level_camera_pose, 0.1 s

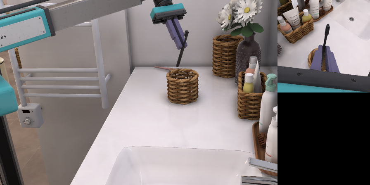R 132 391 1254, 28 72 -64, -91 0 -41, 11. Camera 613, -3 42 91, 100 8 0
R533598564528572436409500459011

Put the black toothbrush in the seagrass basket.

R533603564528572436409500460000
